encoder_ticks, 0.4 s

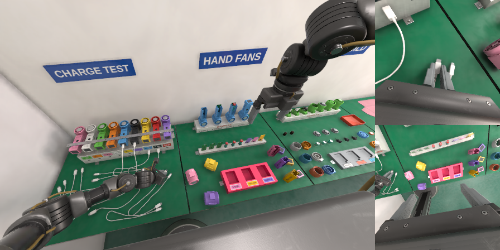R joints -35 134 39 127 -64 23 160, 414 -360 479, 0 0 -100, 0 -100 0, 110. L joints 32 26 -81 84 -15 -36 57, 468 71 18, 41 -39 -83, -69 -72 0, 13. Torso joints 926. Base. Camera 127 -14 838, 64 -12 -76, -18 -98 0
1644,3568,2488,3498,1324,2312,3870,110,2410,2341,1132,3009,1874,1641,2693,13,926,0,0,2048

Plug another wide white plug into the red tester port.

1644,3567,2488,3497,1324,2312,3868,110,2420,2328,1180,3073,1839,1511,2794,0,926,0,0,2048
